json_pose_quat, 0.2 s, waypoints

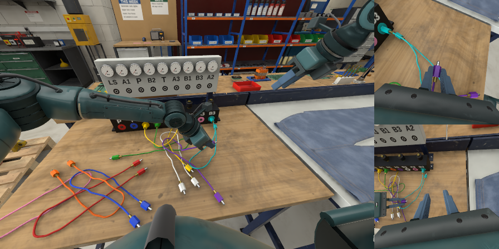R 460 -372 300, 51 14 -85, 25 -97 -1, 32. L 424 -147 98, 12 -61 -78, -98 -19 0, 18. Base. Camera 114 -13 455, 77 -11 -63, -15 -99 0
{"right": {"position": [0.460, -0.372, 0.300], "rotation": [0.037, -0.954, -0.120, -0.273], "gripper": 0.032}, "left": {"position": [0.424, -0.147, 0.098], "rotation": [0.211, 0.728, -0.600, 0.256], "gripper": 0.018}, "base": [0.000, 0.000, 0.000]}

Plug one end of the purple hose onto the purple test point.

{"left": {"position": [0.456, -0.132, 0.098], "rotation": [0.173, 0.807, -0.489, 0.282], "gripper": 0.000}}
